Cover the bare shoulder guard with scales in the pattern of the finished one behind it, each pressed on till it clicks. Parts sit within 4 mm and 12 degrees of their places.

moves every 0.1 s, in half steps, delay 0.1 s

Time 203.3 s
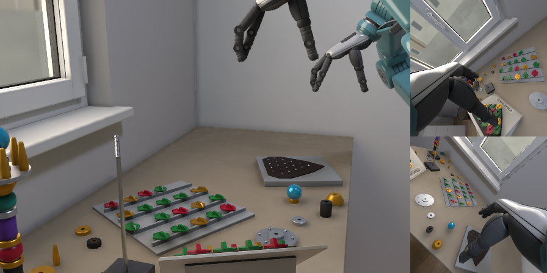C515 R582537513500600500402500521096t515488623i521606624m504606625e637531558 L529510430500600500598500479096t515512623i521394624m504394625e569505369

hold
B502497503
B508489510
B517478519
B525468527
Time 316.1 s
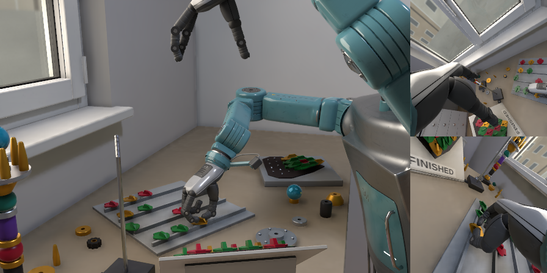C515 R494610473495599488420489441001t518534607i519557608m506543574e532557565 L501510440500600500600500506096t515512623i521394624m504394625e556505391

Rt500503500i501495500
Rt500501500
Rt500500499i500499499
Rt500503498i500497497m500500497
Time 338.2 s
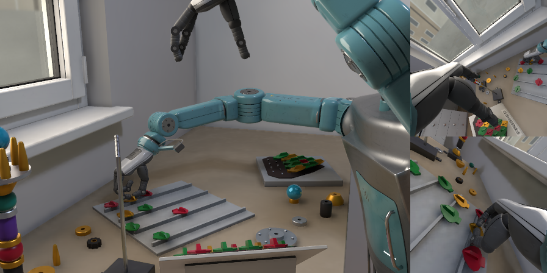C515 R448610508496599489418491443000t517535607i519553608m506544574e531558562 L501510440500600500600500506096t515512623i521394624m504394625e556505391

Rt501500499i501497498m500500499
Rt501503498i501495497m500500497
R500496500t501505497
R500488500t500505498m500500497
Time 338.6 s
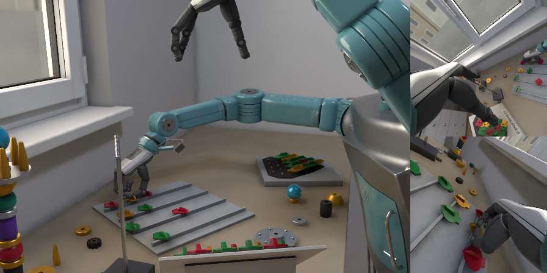C515 R448610508496599489418491443000t518535606i519552607m506544573e531558562 L501510440500600500600500506096t515512623i521394624m504394625e556505391

R503472501500498500500t500506498i501495498m500500497
R506454504500496500500m500500497
R520444514500492500500i501494497m500500497
R545442528499490498500
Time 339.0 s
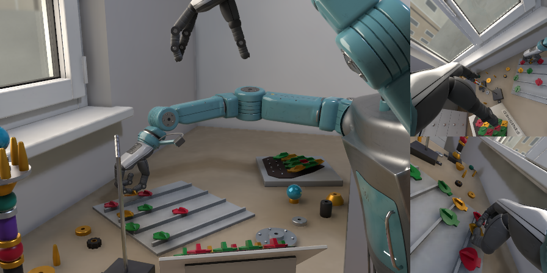C515 R448604508496599489419491442000t518535606i519552608m506544569e532556563 L501510440500600500600500506096t515512623i521394624m504394625e556505391

R568454542499486498500m500500497
R584472551499484498500e557486577
R592488555501482497500m500500497
R595498558501480497500
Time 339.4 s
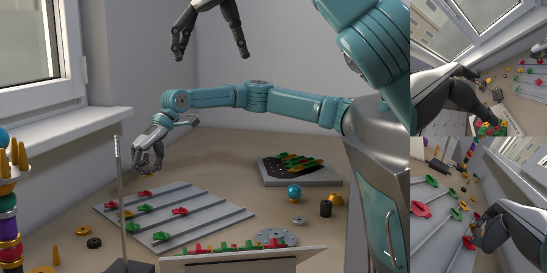C515 R461595515498599488424491435000t518535606i519552608m506544566e540552575 L501510440500600500600500506096t515512623i521394624m504394625e556505391

R595500558501478497500m500501498
R595502558501478497500
R597502557499478498500
R595502558499476498500
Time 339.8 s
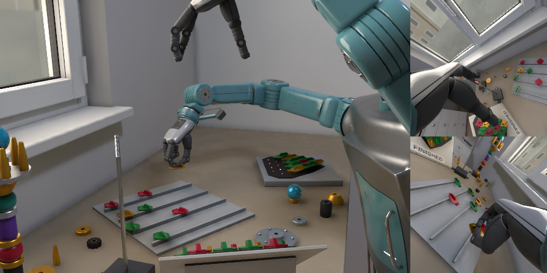C515 R481594527500599489435492425000t518535606i519552608m506545563e555554589 L501510440500600500600500506096t515512623i521394624m504394625e556505391

R595502558500476496500
R594502556500476496500
R594500556501476497500
R595500558501476497500
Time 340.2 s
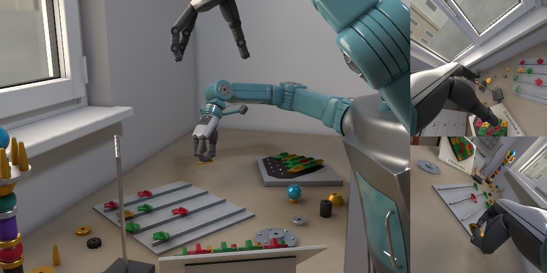C515 R500594539503599489448492415000t518535606i519552608m506545563e572557598 L501510440500600500600500506096t515512623i521394624m504394625e556505391

R595502558500476496500
R595502558500476496500
R595500558501476497500
R595500558501478497500e579518506
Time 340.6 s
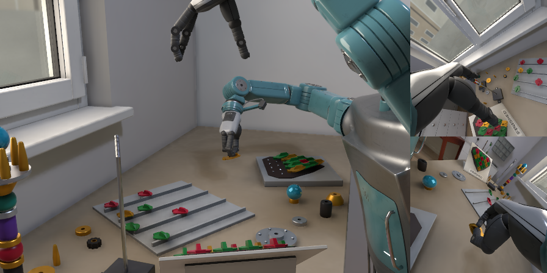C515 R520594551505599491463493408000t518535606i519552608m506545563e589560603 L501510440500600500600500506096t515512623i521394624m504394625e556505391

R595502558501478497500e577520500
R594502556500478496500e573520495
R595500558500480496500e572520492
R595502558501482497500
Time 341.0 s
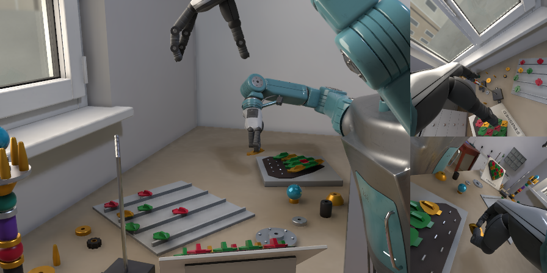C515 R540594563507599492477494403000t517535606i519552608m506545563e606563603 L501510440500600500600500506096t515512623i521394624m504394625e556505391

R587508554499484498500
R578512547499486498500
R559518535501490497500
R531528520
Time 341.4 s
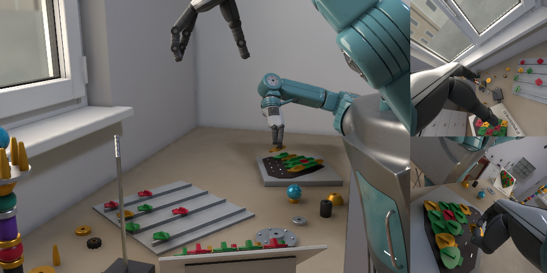C515 R558596574509599493488494401000t517535606i519552608m506545563e621567600 L501510440500600500600500506096t515512623i521394624m504394625e556505391

R512526508
hold
R500504500
hold
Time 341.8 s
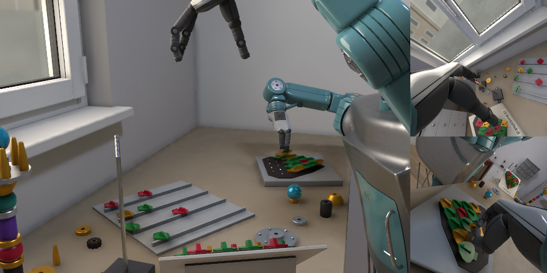C515 R563600576510599494490495401000t517535606i519552608m506545563e625567598 L501510440500600500600500506096t515512623i521394624m504394625e556505391

hold
R500508500
R500514500
R500518500
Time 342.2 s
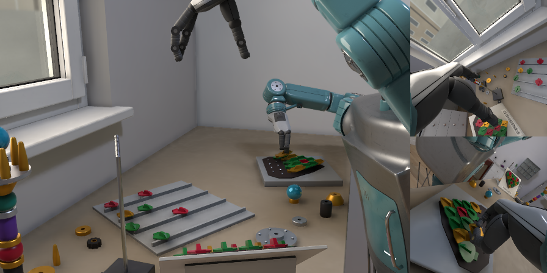C515 R563601576510599494490495401000t517535606i519552608m506545563e625567598 L501510440500600500600500506096t515512623i521394624m504394625e556505391

R500516500
R500512500
R500510500
R500508500
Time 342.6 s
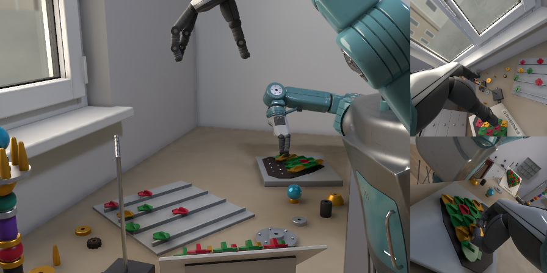C515 R563604576510599494490495401000t517535606i519552608m506545563e625567598 L501510440500600500600500506096t515512623i521394624m504394625e556505391

R500506500
R500504500
hold
hold
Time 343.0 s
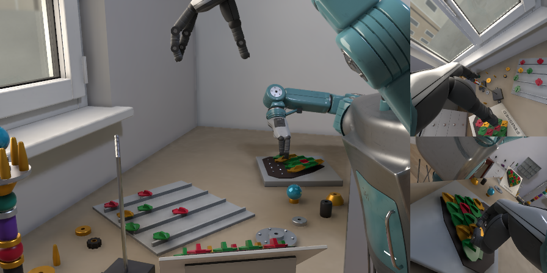C515 R563605576510599494490495401000t517535606i519552608m506545563e626567598 L501510440500600500600500506096t515512623i521394624m504394625e556505391

R500502500t501504498i501496497
Rt500501499i500498499
Rt500499500i500501500e502506499
Rt500498500
Rt500497500i500502500
R498500501i500503500
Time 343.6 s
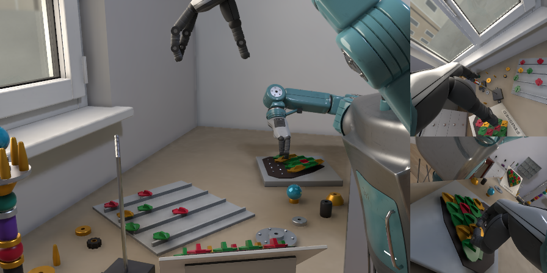C515 R563605576510599494490495401000t517535606i519553608m506545563e626568598 L501510440500600500600500506096t515512623i521394624m504394625e556505391

R490498502496500501500t500493501i499508500m500499502
R479496502495498504500t500491502i499509499m500499505
R469498493494498507500t500491502i499506500m500500506
R464504484m500500506
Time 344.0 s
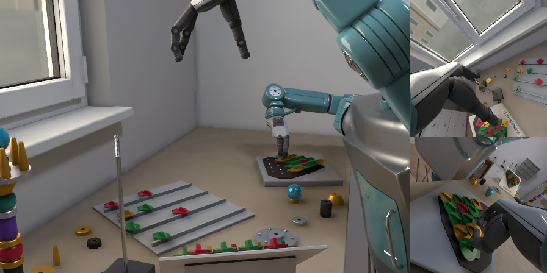C515 R561605576509599493491494401004t518532606i519558608m506544564e624568599 L501510440500600500600500506096t515512623i521394624m504394625e556505391

R474504482495500504500t500499500m500500505
R487506488493500505500t500504499m500499504
R498514494t500506499m500500503
R501520497499500503500t500505499m500500502
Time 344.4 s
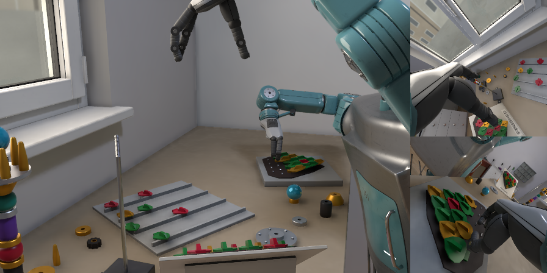C515 R555605573505599489492489401012t518526607i518562608m506544572e620567600 L501510440500600500600500506096t515512623i521394624m504394625e556505391

R500522500t500503500
R500526500t500502500e497508499
R500530500
R500532500
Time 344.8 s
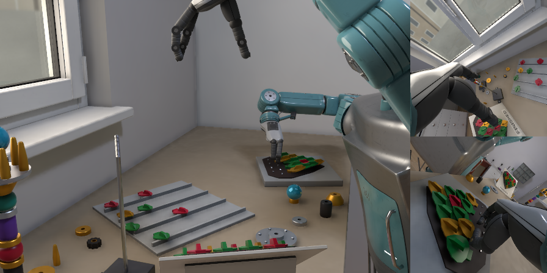C515 R555608573504599489492489401005t518533603i518562608m506544574e621568600 L502510440500600500600500506096t515512623i521394624m504394625e556505391

hold
Rt499498506
Rt499497507
Ri500499499
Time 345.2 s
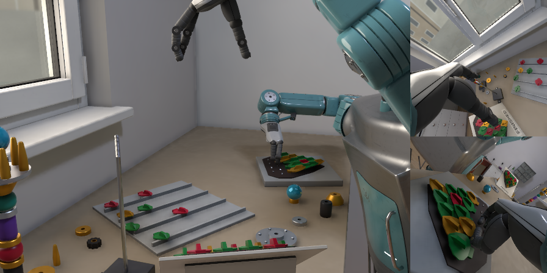C515 R555609574503599490492490401003t518535601i518563608m506544574e621568599 L502510440500600500600500506096t515512623i521394624m504394625e556505391

Rt499495508
R500514494t499491510i500502500
R500490494t499490511
R495462491497500499500t499490510
R485436484497504499500t499491506
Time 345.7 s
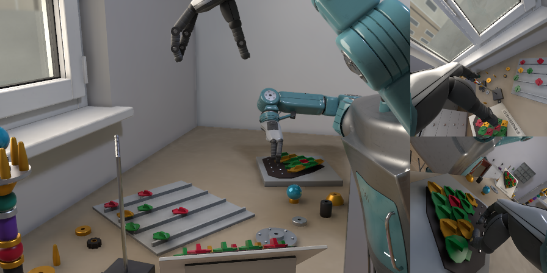C515 R555607573504599489492490401010t518529609i518564608m506544574e621568599 L501511439500600500600500506096t515512623i521394624m504394625e556506391

R469432465498510501500t500500498
R448452443500514500500t501504495
R433476427500518500500
R427490421500520500500t500503497
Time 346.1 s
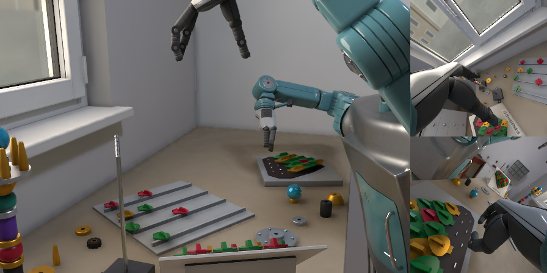C515 R547595564503599489484490402012t518527609i518564608m506544574e615566601 L501510440500600500600500506096t515512623i521394624m504394625e556505391

R427498421500522500500
R427500421498524501500
R427500421499526503500
R427500421501526502500
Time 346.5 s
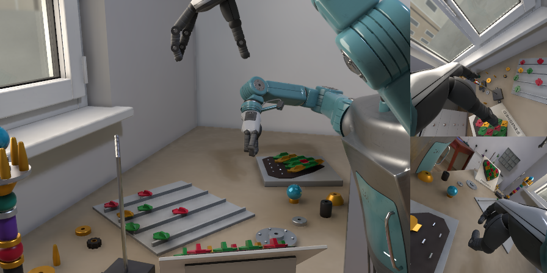C515 R531594548502599489468490406010t518529607i518564608m506544574e601562603 L501510440500600500600500506096t515512623i521394624m504394625e556505391

R426500419501526502500
R426502419501528502500
R427502421501528502500e412478483
R425500422501526502500e408474473
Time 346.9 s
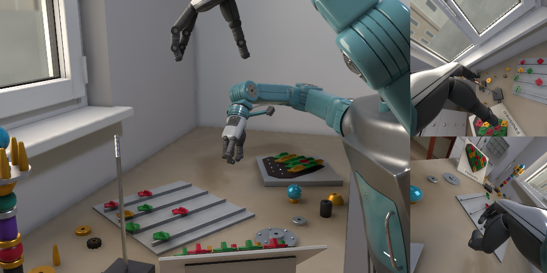C515 R516594531500599490451491413010t518529607i518564608m506544574e584559602 L501510440500600500600500506096t515512623i521394624m504394625e556505391

R425498422499526503500e407476465
R424502420499526503500e410480460
R424502420501526502500e408478450
R427500421501526502500e411476442
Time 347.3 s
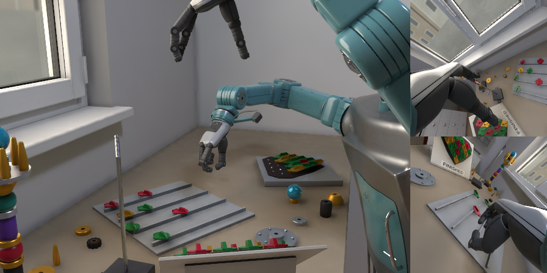C515 R501594514498599490436491423010t518529607i518564608m506544574e564554595 L501510440500600500600500506096t515512623i521394624m504394625e556505391

R425504422501524502500
R425512422501522502500
R433526432501520502500
R445540446501516502500
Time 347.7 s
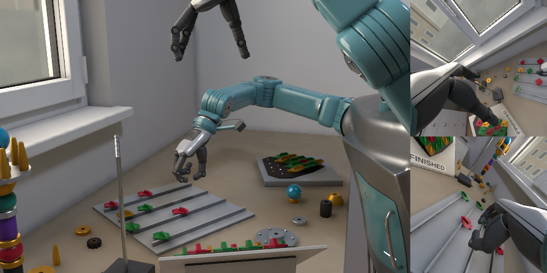C515 R487595500497599491426491433010t518529607i518564608m506544574e546550582 L501510440500600500600500506096t515512623i521394624m504394625e556505391

R463548465501512502500
R480544482501510502500
R492532495
R497516499
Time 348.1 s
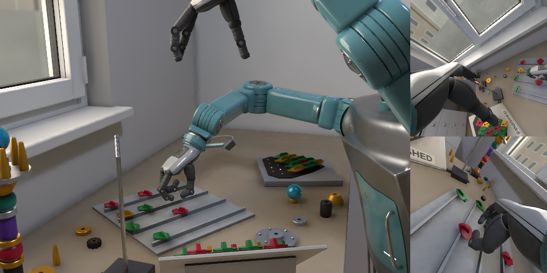C515 R479603491495600491420491440010t518529607i518564608m506544574e538553573 L501510440500600500600500506096t515512623i521394624m504394625e556505391

hold
R500500500
hold
R500502500t500502500i500497500
R507510495497500497500t500504500i500495500e499500498
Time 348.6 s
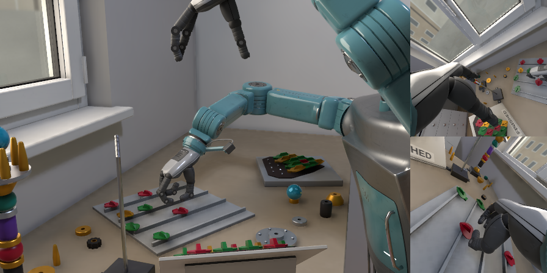C515 R479605491495599492420491441010t518530607i518564608m506544574e538554572 L501510440500600500600500506096t515512623i521394624m504394625e556505391

R515516488494500496500i500495500e500502500
R516518485492500497500t500503500i501495500
R512516487494500496500t500502500i501495500
R507510491t500502500i501494500
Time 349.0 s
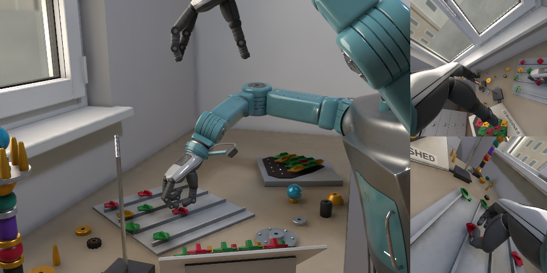C515 R482608489497599487419490442002t518534607i518558608m506544574e538555572 L501510440500600500600500506096t515512623i521394624m504394625e556505391

Rt500503500i500495500
R502502499i500495499
Rt500503499
Rt500500499i500498499
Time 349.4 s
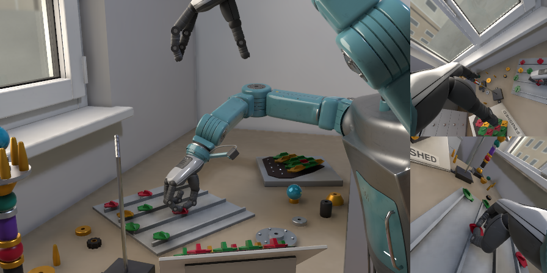C515 R482609488498599487419491442000t518536607i519553608m506544574e537555572 L501510440500600500600500506096t515512623i521394624m504394625e556505391

Rt501501498i501497498m500500498
Rt501504497i501495496m500500497
R500496500i501495497m500500497
R500488500t500506497i501494497m500500497
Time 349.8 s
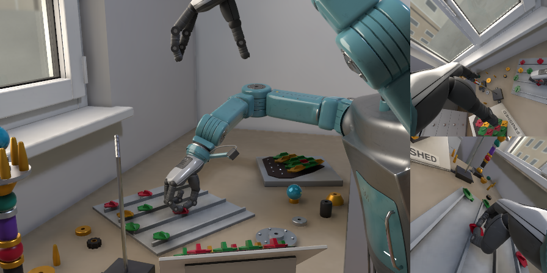C515 R482609488498599487419491442000t518536606i519552608m507544572e537555572 L501510440500600500600500506096t515512623i521394624m504394625e556505391

R501472502498498501500m500500497
R505454507498494501500m500500497
R521444520500492500500m500500497
R541444540502488499500
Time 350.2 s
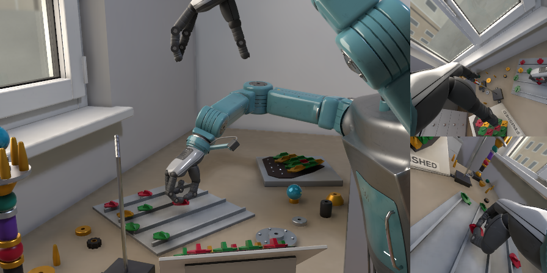C515 R483602489498599486421490440000t518536606i519552608m507544568e538554573 L501510440500600500600500506096t515512623i521394624m504394625e556505391

R558456557502484499500m500500497
R570474570501480497500
R577490578501476497500m500500497e580506568
R580498579501476497500
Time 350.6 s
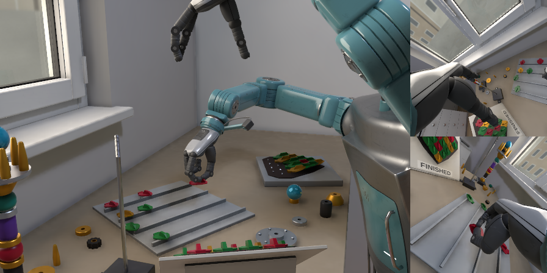C515 R496595501500599487429491430000t518536606i519552608m507544565e549552584 L501510440500600500600500506096t515512623i521394624m504394625e556505391

R580500579501474497500
R580502579501474497500m500501499
R580502581501472497500
R580502581501472497500
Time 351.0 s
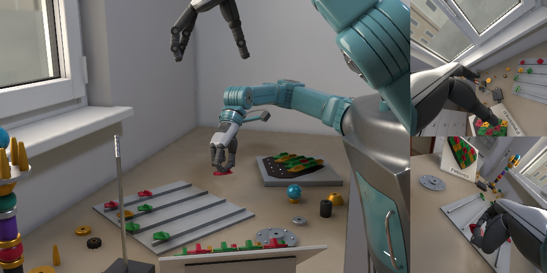C515 R512595517503599488442492419000t518536606i519552608m507545563e568555597 L501510440500600500600500506096t515512623i521394624m504394625e556505391

R580502579501472497500
R580502579501472497500
R580502579501472497500
R580500579501474497500
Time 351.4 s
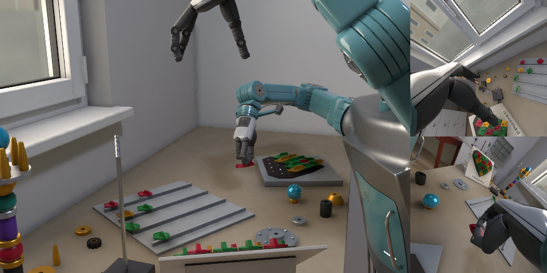C515 R529595534505599489459492409000t518536606i519552608m507545563e588559603 L501510440500600500600500506096t515512623i521394624m504394625e556505391

R580502579503474497500e584522502
R580502581503474497500e580528495
R578502581501476497500
R580504581501478497500
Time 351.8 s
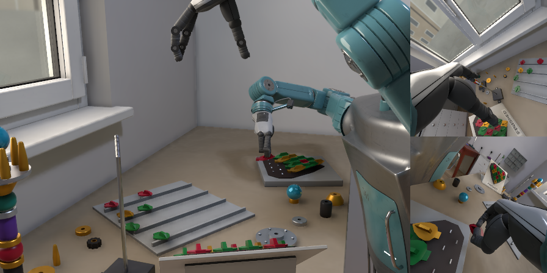C515 R546595550508599491477493403000t518536606i519552608m507545563e607564603 L501510440500600500600500506096t515512623i521394624m504394625e556505391

R576506574501480497500
R566510567503484497500
R547518550503490497500
R526528529502494499500e526514490
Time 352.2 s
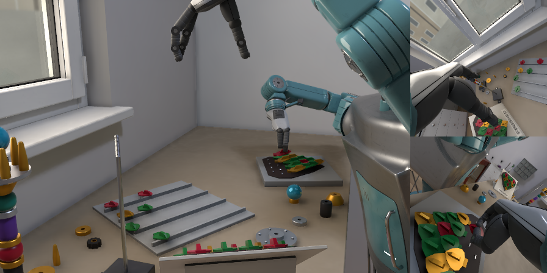C515 R560596565509599493489494401000t518536606i519552608m507545563e621568599 L501510440500600500600500506096t515512623i521394624m504394625e556505391

R511526511
R503514503
hold
hold
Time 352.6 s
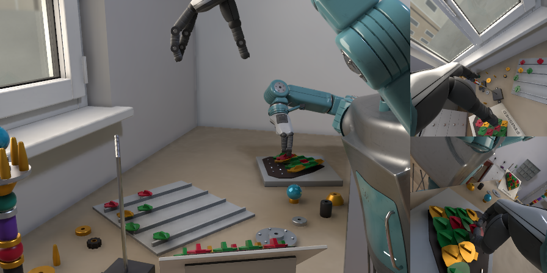C515 R563600567509599493491494401000t518536606i519552608m507545563e625570598 L501510440500600500600500506096t515512623i521394624m504394625e556505391

hold
R498506501502500493500
R497514499501500487500
R497516499500500489500
R500516500
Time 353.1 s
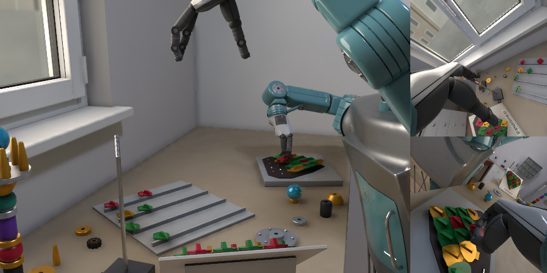C515 R563602567514599494491495401000t518536606i519552608m507545563e623569599 L501510440500600500600500506096t515512623i521394624m504394625e556505391

R500512500
R500510500
R500508500
R502508499
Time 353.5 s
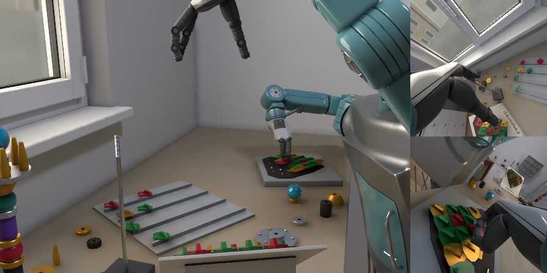C515 R563604567516599494490495401000t518536606i519552608m507545563e623568599 L501510440500600500600500506096t515512623i521394624m504394625e556505391

hold
hold
hold
Rt501503499i501497498
R500502500t500500499i500499500
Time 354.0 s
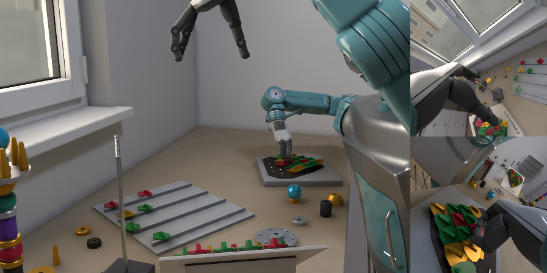C515 R563605567516599494490495401000t518536606i519552608m507545563e623568599 L501510440500600500600500506096t515512623i521394624m504394625e556505391

Rt500499500i500501500
Rt500498500i500502500
Rt500497500i500503500
R498498501t500496501i499503500
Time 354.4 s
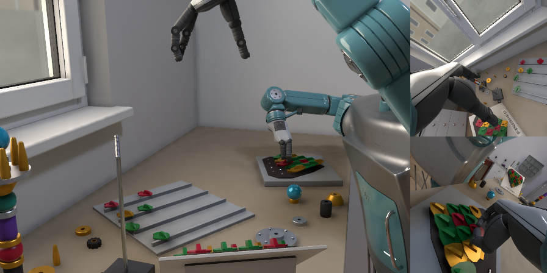C515 R563605567516599494490495401000t518535606i519554608m507545563e623568599 L501510440500600500600500506096t515512623i521394624m504394625e556505391

R490496502498500505500t500492502i499508500m500499504
R479496502497500508500t500492502m500498507
R467498493495500510500t499492501m500498508
R462502485494500511500m500500506
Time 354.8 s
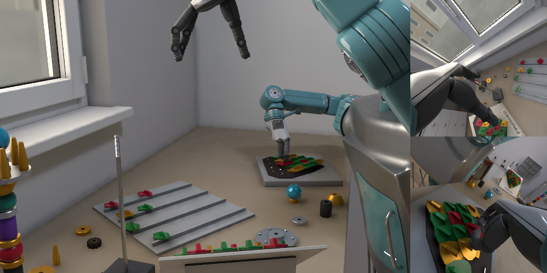C515 R560605567512599493491494401009t518528607i518561608m507543568e622568599 L501510440500600500600500506096t515512623i521394624m504394625e556505391

R474504482494500511500t500501500m499501504
R489506487495500510500t500505500
R498514494t500506500m500500502
R499520498t500504499
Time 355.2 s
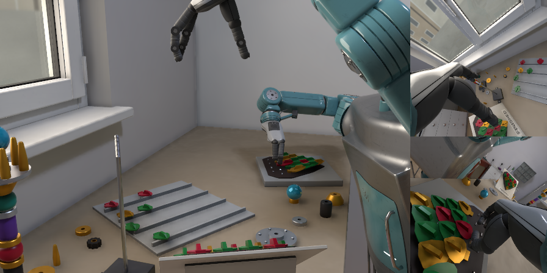C515 R555606563505599489491490401009t518529607i518562608m506544573e620568600 L501510440500600500600500506096t515512623i521394624m504394625e556505391

R500524500m500500501e504510499
R500526500e504508499
R500530500
R501530497
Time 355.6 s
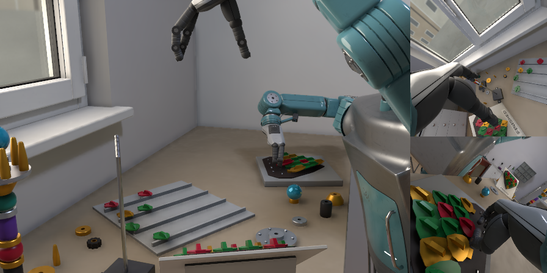C515 R555608564504599490491490401005t518533603i518562608m506543574e621569599 L502510440500600500600500506096t515512623i521394624m504394625e556505391

R500528496
Rt500498506
Rt500497507
Rt499497508
Rt499496508
R500512494t499492510i500502500
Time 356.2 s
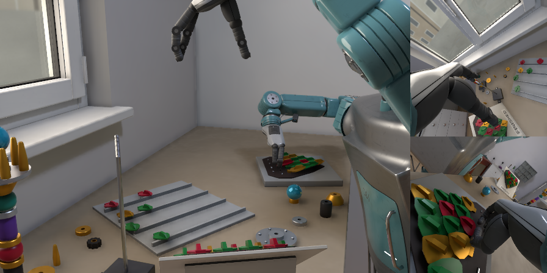C515 R555609565504599490491491401003t518535601i518562608m506543574e621569599 L502510440500600500600500506096t515512623i521394624m504394625e556505391

R500486494t499491511
R491460488497500499500t498490510
R478434483498504501500
R455432468498508501500t500501498i499500500
